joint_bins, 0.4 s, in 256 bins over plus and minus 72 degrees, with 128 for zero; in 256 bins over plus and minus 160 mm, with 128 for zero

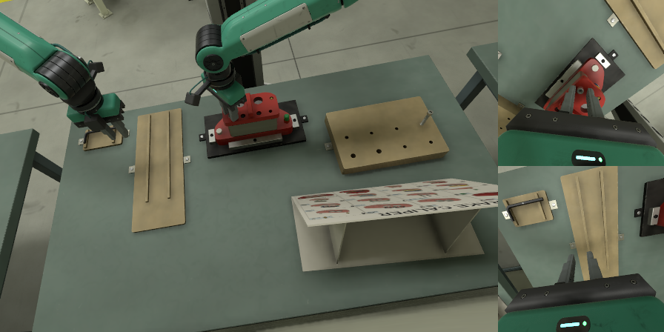R joints 94 80 -122 122 -106 66 -127, 410 -418 954, 0 0 -100, 13 99 0, 24. L joints 85 -1 -113 97 -99 68 37, 430 -120 935, 1 0 -100, -89 -45 -1, 22. Torso joints 763. Base. Camera 918 -126 1541, -46 2 -89, 25 96 -11

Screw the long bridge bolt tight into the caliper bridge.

128 128 128 128 128 128 128 55 124 129 132 128 124 132 212 52 128 128 128 128
